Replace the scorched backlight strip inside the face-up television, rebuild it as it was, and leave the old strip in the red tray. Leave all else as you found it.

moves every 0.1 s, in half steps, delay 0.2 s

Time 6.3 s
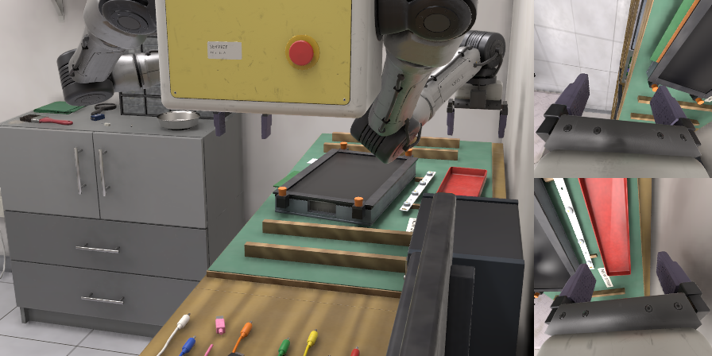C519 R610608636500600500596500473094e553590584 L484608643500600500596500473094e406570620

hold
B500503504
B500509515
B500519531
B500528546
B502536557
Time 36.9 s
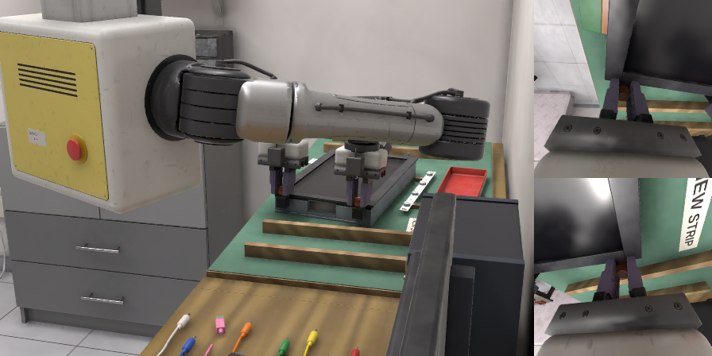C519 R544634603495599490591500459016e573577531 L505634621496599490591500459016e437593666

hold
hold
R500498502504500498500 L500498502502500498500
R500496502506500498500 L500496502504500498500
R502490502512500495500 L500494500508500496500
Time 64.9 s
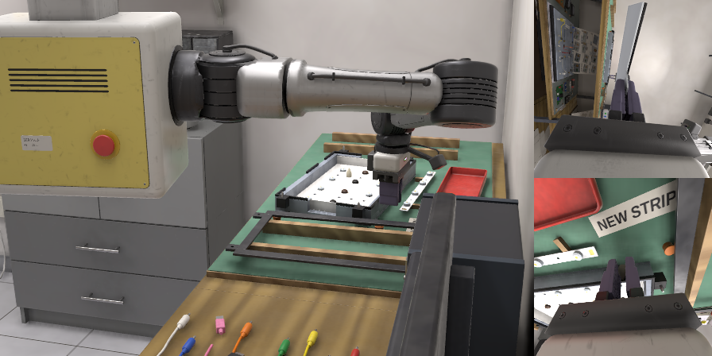C519 R562638610500600501459500409011e576565535 L374626697599498515498400500002e310619611

R500506500
hold
hold
R500504502
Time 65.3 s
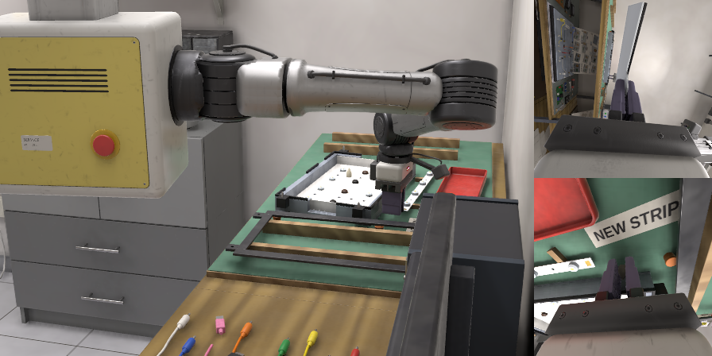C519 R563642609500600501459500409011e576565534 L374626698599498515498400500002e310619611

R498508502
R498514502
R500518500
R500516500
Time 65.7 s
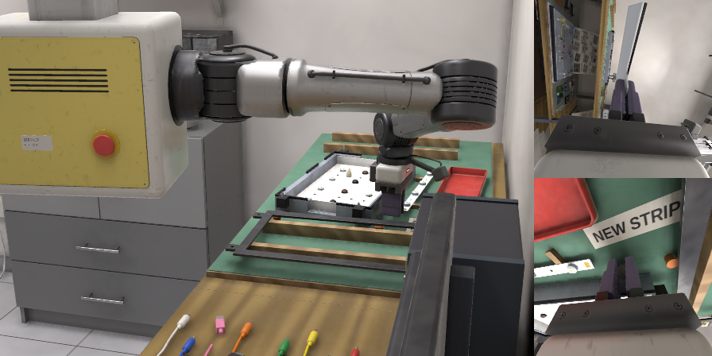C519 R563643609500600501459500409011e576565535 L374626698599498515498400500002e310619611

R500510502500500500515
hold
hold
hold
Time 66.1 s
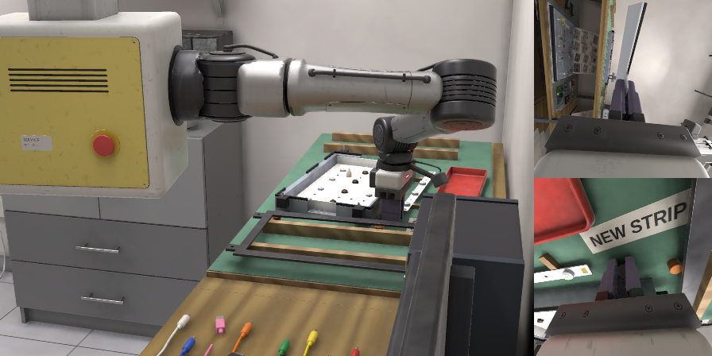C519 R563646609500600500459500409011e577565536 L374626697599498515498400500002e310619611

hold
R500500500
hold
hold
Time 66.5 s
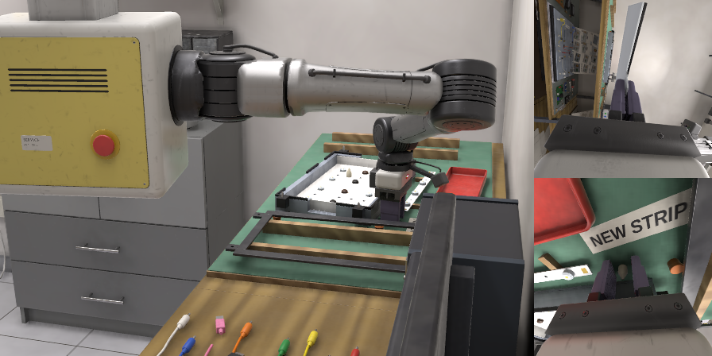C519 R563646609500600500459500409026e577565536 L374626697599498515498400500002e310619611

R500492500
R500482502
R500468502
R500456504
R495454520
R490460542
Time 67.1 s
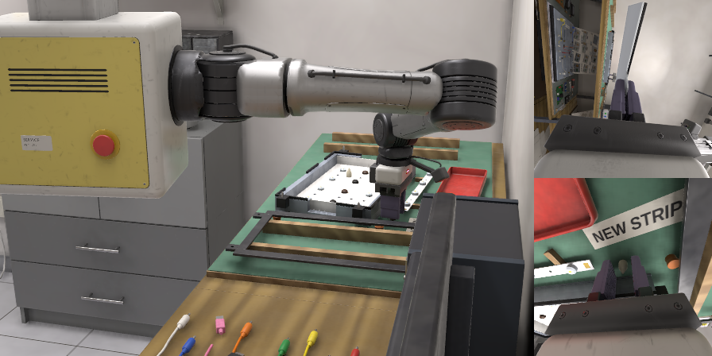C519 R563642609500600501459500409026e576565535 L374626697599498515498400500002e310619611

R483474569
R480488587
R478496597
R476500599e497494606
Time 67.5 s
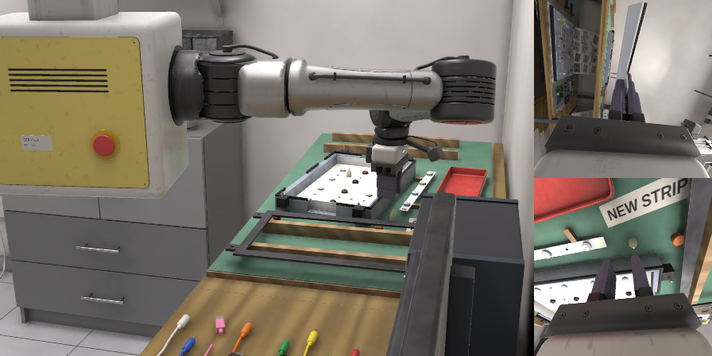C519 R561634618500600501459500409026e577564541 L374626697599498515498400500002e310619611

R476502599e490492605
R476502599e484492601
R476504599
R476504599
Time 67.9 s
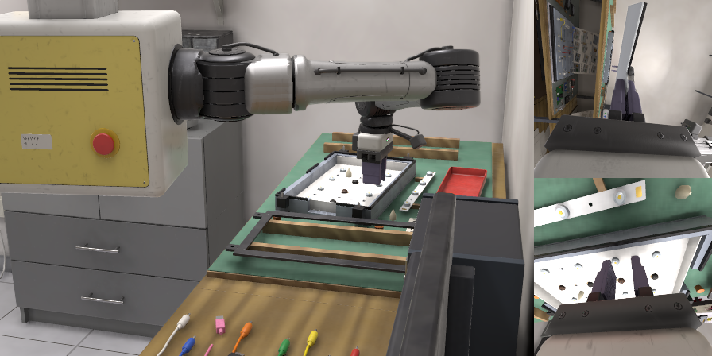C519 R555634639500600500459500409026e576563563 L374626698599498515498400500002e310619611

R476504599
R478504597
R480508587
R483512573
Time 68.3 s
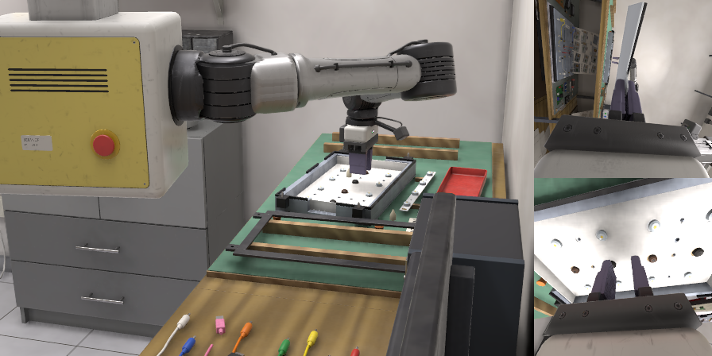C519 R550635660500600500459500409026e570564584 L374626698599498515498400500002e310619611

R488512549
R495510524
R500506508
hold
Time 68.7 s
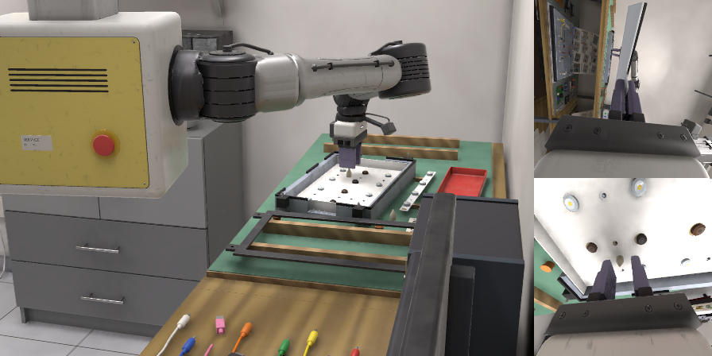C519 R546637675500600500459500409026e562566599 L374626698599498515498400500002e310619611

hold
hold
R500506500
R500512500
R500522500e496504506
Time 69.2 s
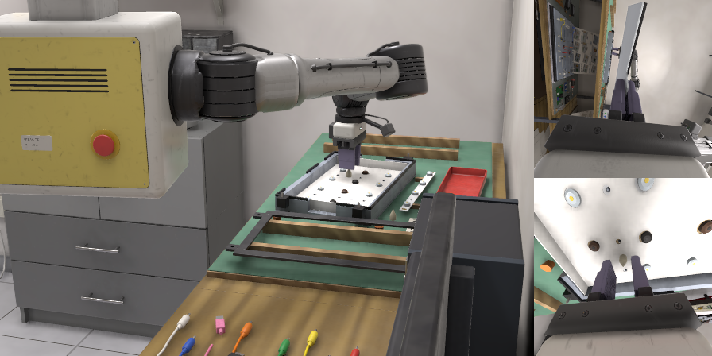C519 R546637676500600500459500409026e562567600 L374626698599498515498400500002e310619611

R500528500500500500481e496504504
R500524500
R500516500
hold
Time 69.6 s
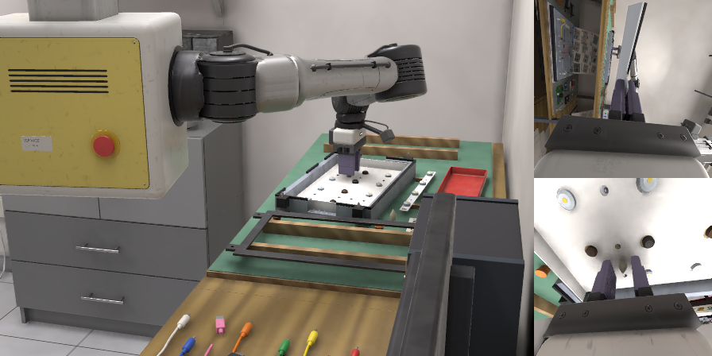C519 R546642676500600501459500409026e561568601 L374626697599498515498400500002e310619611

R500502502
R500500502500500500481
hold
hold
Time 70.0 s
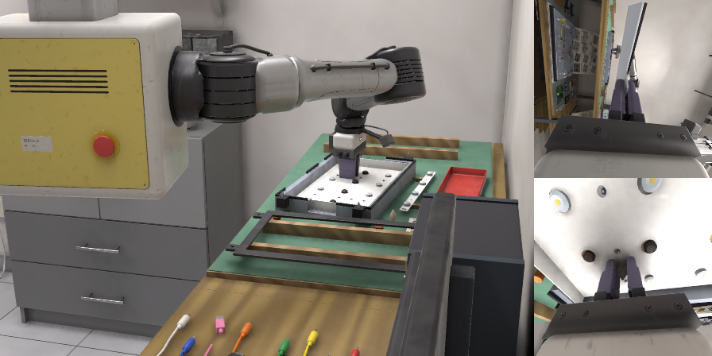C519 R546644676500600500459500409013e561569601 L374626697599498515498400500002e310619611

R500500500502500498500
R500500500506500496500
R500498500512500495500
R500498500514500493500
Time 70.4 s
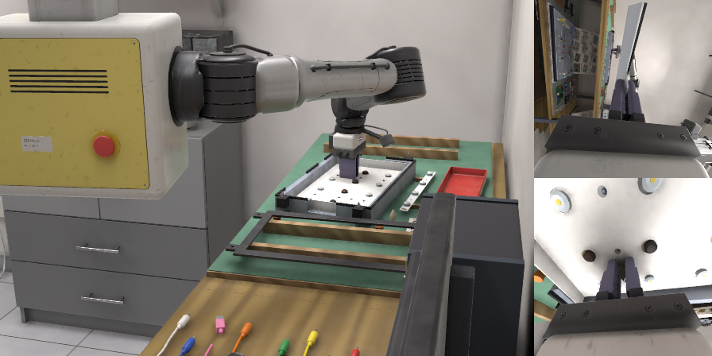C519 R546644676501600501459502409011e561569601 L374626698599498515498400500002e310619611

R500498500512500495500
R498500500508500498500
hold
hold
